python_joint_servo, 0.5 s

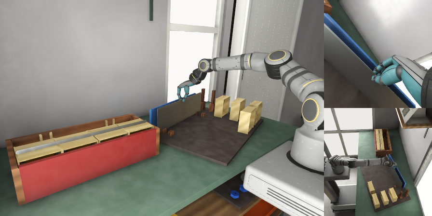R joints 39 64 60 60 -48 41 -6, 682 -51 138, 3 1 -100, 96 26 3, 0, tips 13 35 104, 20 45 105, 5 45 104. Torso joints 585. Base. Camera -89 710 428, 74 -60 -30, -62 -78 2
arm.servo_j([0.672, 1.118, 1.049, 1.051, -0.846, 0.720, -0.105])
arm.gripper.move(0.000)
arm.move_thumb(0.013, 0.035, 0.104)
arm.move_index(0.020, 0.045, 0.105)
arm.move_middle(0.005, 0.045, 0.104)
torso.move(0.585)
base.move(0.000, 0.000, 0.000)

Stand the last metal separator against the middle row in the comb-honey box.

arm.servo_j([0.608, 0.993, 1.089, 0.916, -0.775, 0.917, -0.096])
arm.move_thumb(0.014, 0.047, 0.099)
arm.move_index(0.018, 0.038, 0.102)
arm.move_middle(0.004, 0.040, 0.102)
